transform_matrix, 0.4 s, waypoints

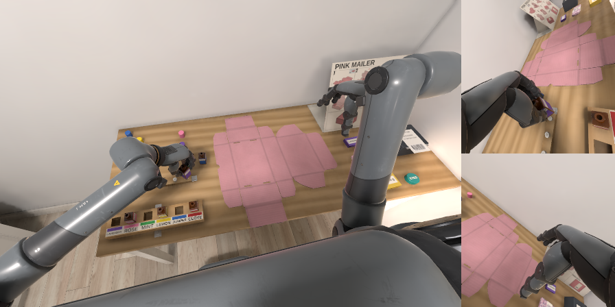R 436 -382 321, 0 0 -100, 100 0 0, 96, tips 17 -13 122, 29 106 123, 6 107 125, -18 107 121. L 466 71 135, 1 0 -100, -62 79 0, 23, tips 17 -26 124, 25 -67 125, 6 -65 125, -13 -41 58. Base. Camera 119 -15 711, 54 -12 -83, -21 -98 0
right matrix: 0.000 1.000 -0.001 0.436 1.000 0.000 0.001 -0.382 0.001 -0.001 -1.000 0.321; gripper: 0.096; thumb: 0.017 -0.013 0.122; index: 0.029 0.106 0.123; middle: 0.006 0.107 0.125; ring: -0.018 0.107 0.121
left matrix: -0.786 -0.618 0.005 0.466 -0.618 0.786 0.000 0.071 -0.004 -0.003 -1.000 0.135; gripper: 0.023; thumb: 0.017 -0.026 0.124; index: 0.025 -0.067 0.125; middle: 0.006 -0.065 0.125; ring: -0.013 -0.041 0.058
base: 0.000 0.000 0.000

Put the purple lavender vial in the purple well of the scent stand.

right matrix: 0.000 1.000 0.000 0.436 1.000 0.000 0.000 -0.382 0.000 0.000 -1.000 0.321
left matrix: -0.529 -0.849 0.001 0.430 -0.849 0.529 -0.001 0.175 0.001 -0.001 -1.000 0.146; gripper: 0.008; thumb: 0.018 -0.043 0.120; index: 0.024 -0.060 0.123; middle: 0.006 -0.056 0.122; ring: -0.013 -0.042 0.056
